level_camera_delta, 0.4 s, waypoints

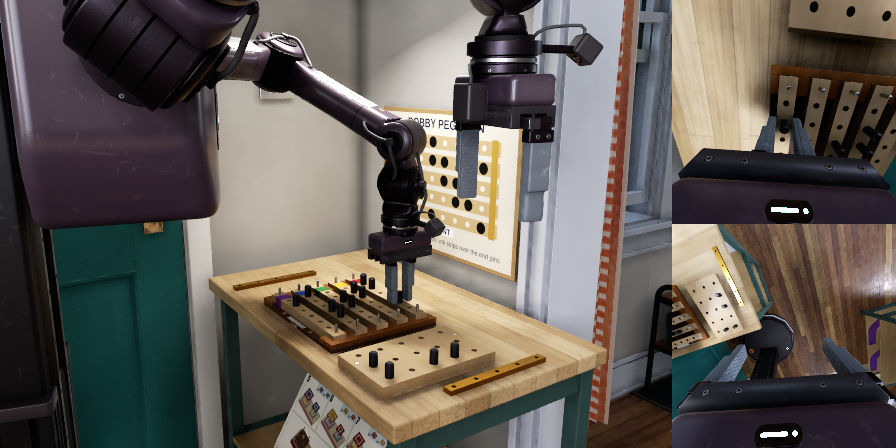R 161 121 607, 0 100 0, 29 0 -96, 110. L 112 393 1058, 0 100 -1, -86 0 -52, 23. Base. Camera 1252, 0 24 97, 100 1 0

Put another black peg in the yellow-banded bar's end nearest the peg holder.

R499500500500500500500 L502469488500500500500 B500500500
